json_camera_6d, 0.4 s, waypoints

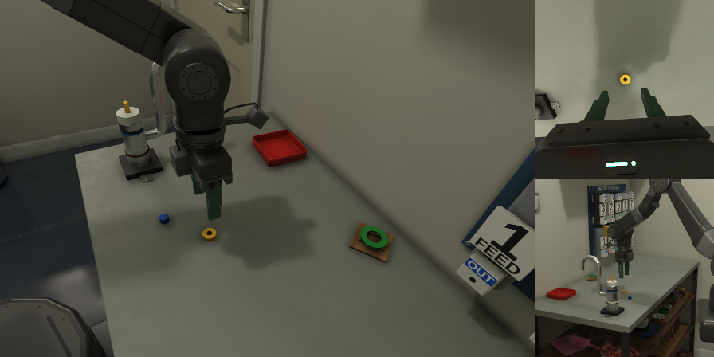R -104 35 530, -7 75 66, 50 60 -63, 56. Base. Camera 481, 7 -75 -66
{"arm": {"position": [-0.104, 0.035, 0.530], "rotation": [0.865, -0.279, 0.416, 0.496, 0.598, -0.630], "gripper": 0.056}, "base": [0.000, 0.000, 0.000]}

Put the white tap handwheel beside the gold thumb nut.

{"arm": {"position": [-0.128, -0.046, 0.498], "rotation": [0.864, -0.279, 0.419, 0.498, 0.598, -0.629], "gripper": 0.056}, "base": [0.000, 0.000, 0.000]}
